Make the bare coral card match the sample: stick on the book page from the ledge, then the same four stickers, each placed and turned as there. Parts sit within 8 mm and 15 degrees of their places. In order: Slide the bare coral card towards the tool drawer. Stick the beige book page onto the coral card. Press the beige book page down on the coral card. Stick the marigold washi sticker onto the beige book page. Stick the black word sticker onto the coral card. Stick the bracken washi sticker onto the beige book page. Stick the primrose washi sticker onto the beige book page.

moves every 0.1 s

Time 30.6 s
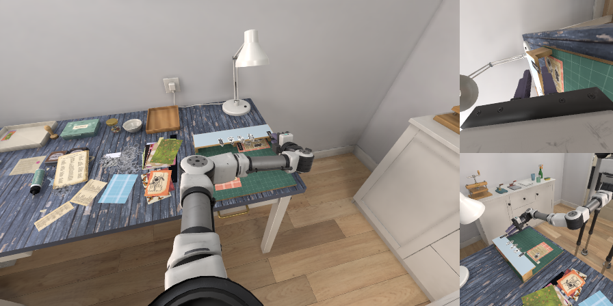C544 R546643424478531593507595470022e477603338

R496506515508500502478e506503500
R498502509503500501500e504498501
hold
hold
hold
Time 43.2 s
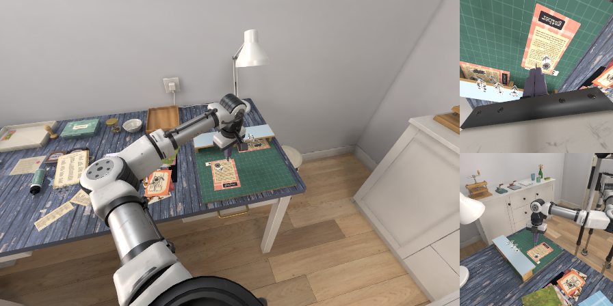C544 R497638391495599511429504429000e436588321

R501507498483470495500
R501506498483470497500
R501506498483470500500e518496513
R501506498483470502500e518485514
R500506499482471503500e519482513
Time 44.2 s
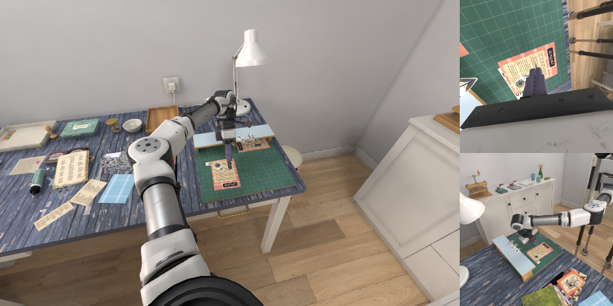C544 R498643389508590457515456411000e454583333

hold
hold
R499507502
R499514505502501500500
R499517508506501501500
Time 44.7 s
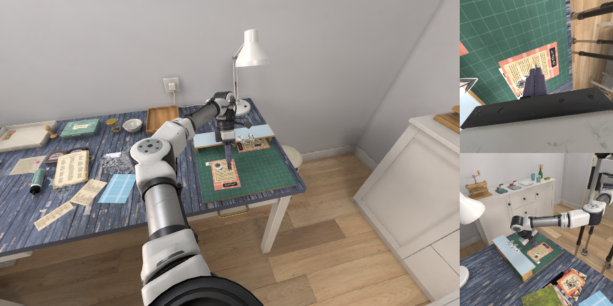C544 R497646390508590458515457411000e455585334

R499515510511500502500
R498512509515500503500
R498511508517500503500e480495490
R499510506518500503500
R499510504517500502500
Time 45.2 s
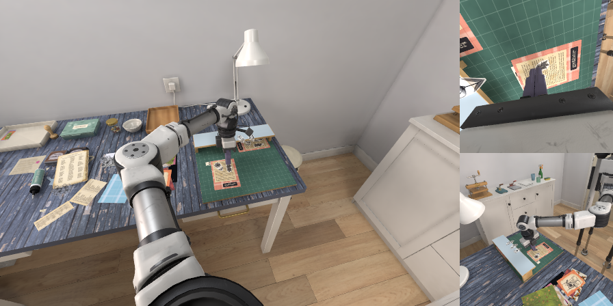C544 R497653394503598483517482403000e447584329

R500509502515500502500
R500507501512500502510
R501503500507500501508
R500501500502500500500
hold
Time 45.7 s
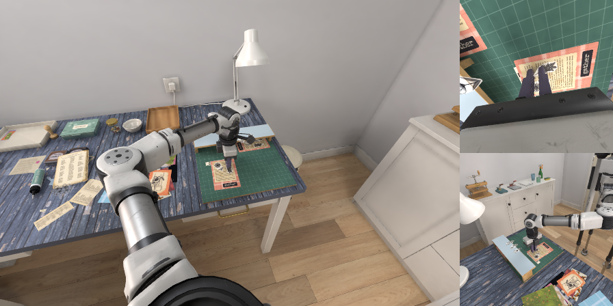C544 R497655395500600500517500401010e441584325

hold
hold
hold
hold
R500501500501500500500
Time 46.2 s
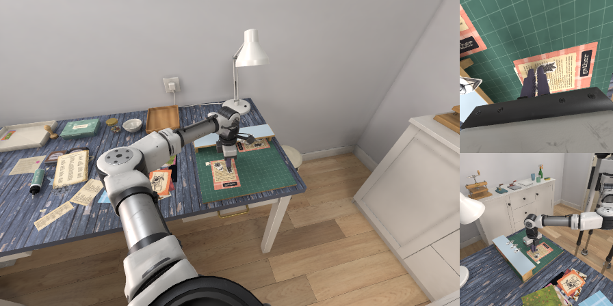C544 R497655395500600500517500401006e441584325

R500503501504500501500
R499505501506500501500
R499505500505500501500
R499507500502500500503
R500507501500500500500
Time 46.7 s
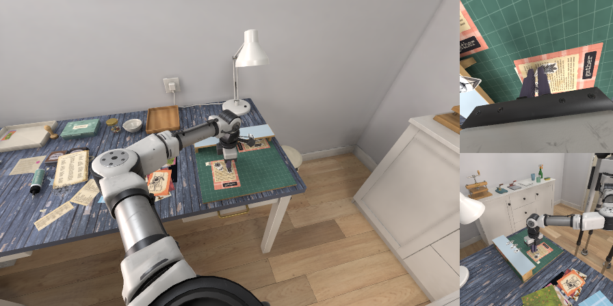C544 R497656396499600507517507402008e439585324

R499506502500500500507
R499505503
R499504503500500500509
R499504502e503498503
R500504502500500500505
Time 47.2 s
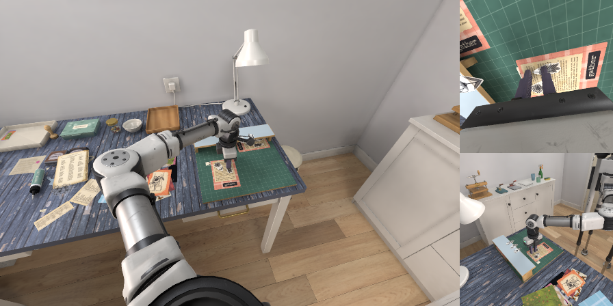C544 R496656397499600507517507402020e440584325

R499504503
R499504502
R499504502
hold
hold
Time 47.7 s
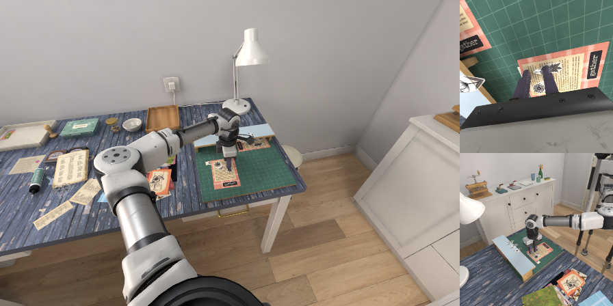C544 R496656397499600506517506402025e440583325

R500500501499500500507
R500496499497500500500
R502497492495500500500
R503500486494500499500
R502505488496500499500
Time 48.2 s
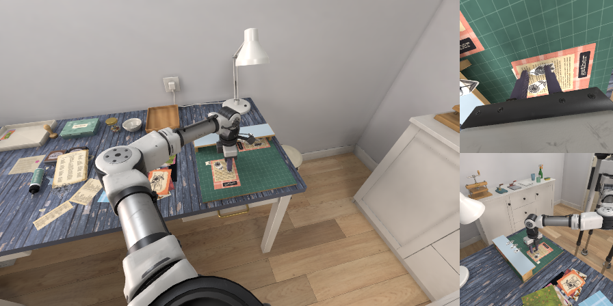C544 R497655393501600499517499401032e441583325

R500508495
R500506499501500500500
R500505499502500500500
R500505499502500500500
hold
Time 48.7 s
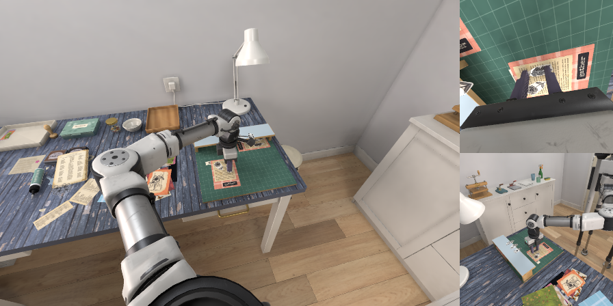C544 R497656393501600501517501401032e439584324

hold
R502495501503500501500
R504485503508499503490e496486498
R509476509517498504500e496478497
R515474514525498506500
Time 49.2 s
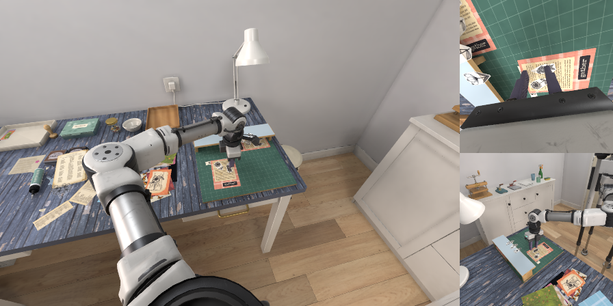C544 R500649395495598519518519404032e438579323

R520477518531498507500
R523480521534498507500
R524482521535499507500
R524483520534499506500
R519485516528499504500e514502510
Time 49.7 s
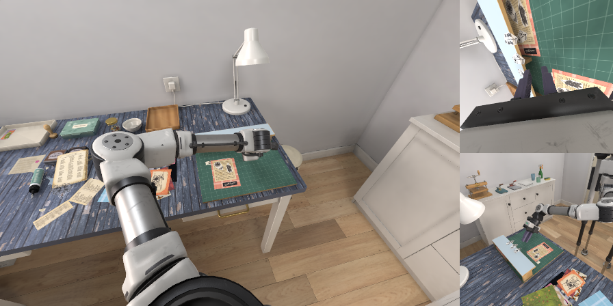C544 R512639406483569570515572432022e442574326

R515488512521500503500
R508493507512500502500
R503498503505500501500
hold
hold
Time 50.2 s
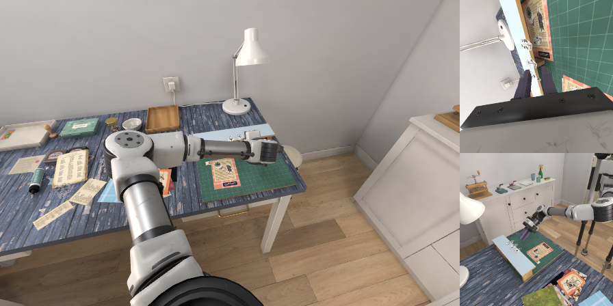C544 R515637408482557580513582444022e446575329

R498504505507500502500
R496508512515500504500
R495511518520499505500
R494511520521499505500
R496509518516500503500e509514505
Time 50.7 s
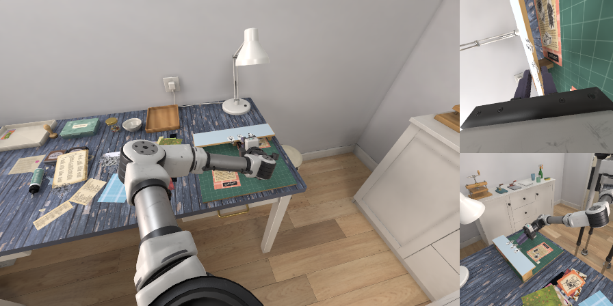C544 R512641416478531592507595470022e449584331

R496506514509501502478
R498502509
hold
hold
hold
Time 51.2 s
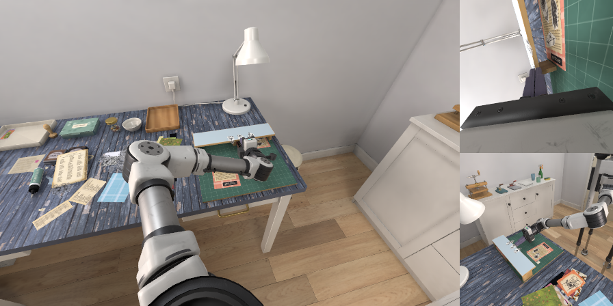C544 R511642419478526594506597475000e451585332

hold
hold
hold
R500491497499499499500
R499482491498498496500
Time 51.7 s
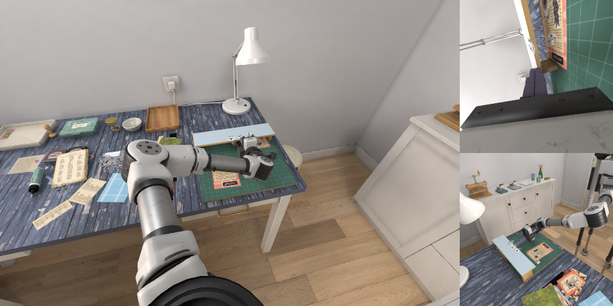C544 R511639418478527594507596474000e451584331

R496481478493493488500
R493486465488487481500e481496489
R491491462487484479500
R491494466487483481500
R490499470487481482500
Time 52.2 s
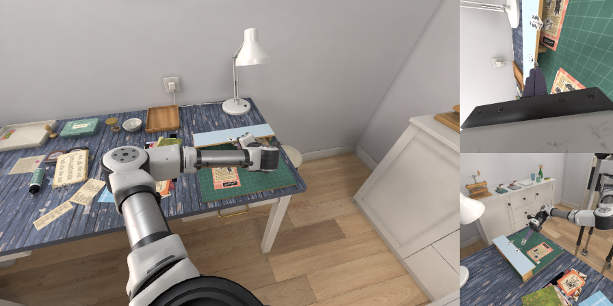C544 R508634401469554579545581462000e442585326

R489501473486479482500e496514496
R487504476485475483500e500514499
R485506478485470484500e505507503
R484510479484465486500e510489508
R483511481483462489500e512473510
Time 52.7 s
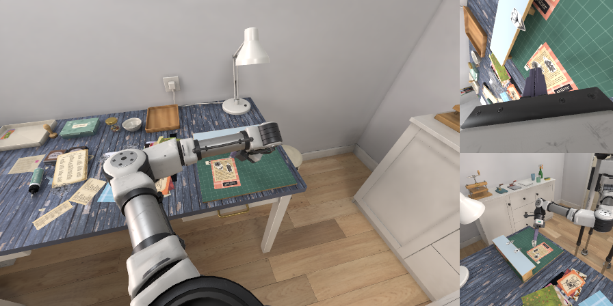C544 R500636389457581540582554479000e443587327

R483510483485463494500e515470511
R484510486487465497500
R484511487488467501500
R485511488489468503500
R488508490491473505500
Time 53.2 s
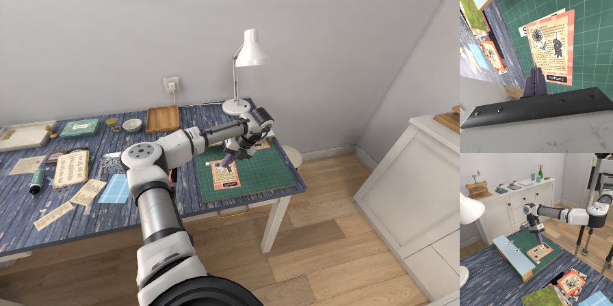C544 R492643381449585491583552520000e451586331

R491505492494480506500
R495502496497489504500
hold
hold
hold
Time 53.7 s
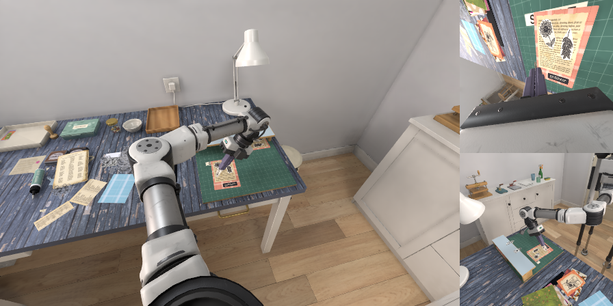C544 R490644380447582480577557529000e454584333

R503507499e502490501
R505513499501501498500e502486502
R507514500503501491500
R507513501506500484500
R506513502507500480500
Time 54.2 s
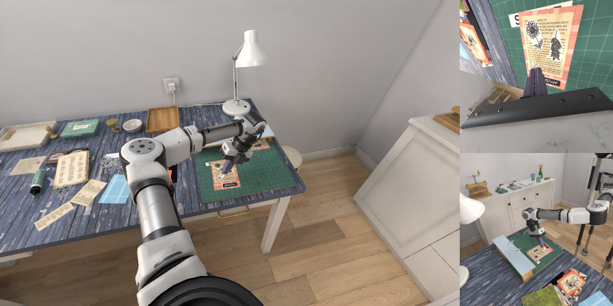C544 R493651380460591485585543532000e451583331

R505512502508500478500
R504510501508500477500e467488479
R502509500508500478500e468488477
R501506501507500482500
R501506501505500486510
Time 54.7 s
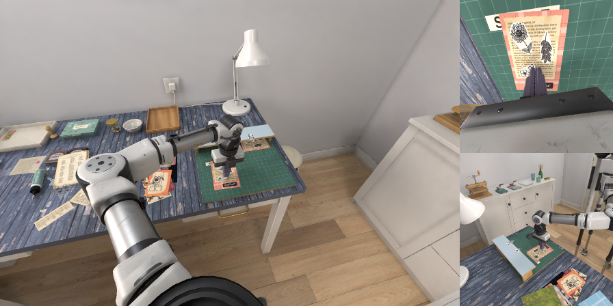C544 R495655381496600498594504535000e434584320

R500504501503500492508
hold
hold
hold
hold
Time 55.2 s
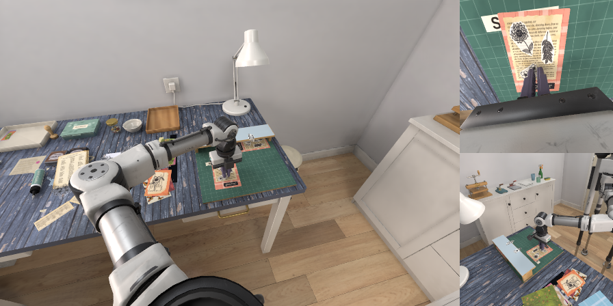C544 R495656381500600500594499535006e431587317

hold
R500503499501500497500
R500505499502500494500
R500507500501500495500
R500506500500500498504
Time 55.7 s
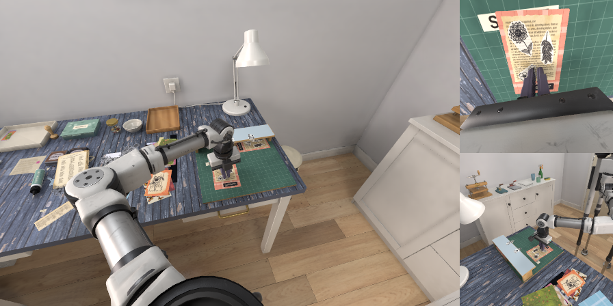C544 R495657381506600502593493535006e429589315

R501506501
R502505501500500500509
R502505501
R501505501500500500505
R502505501
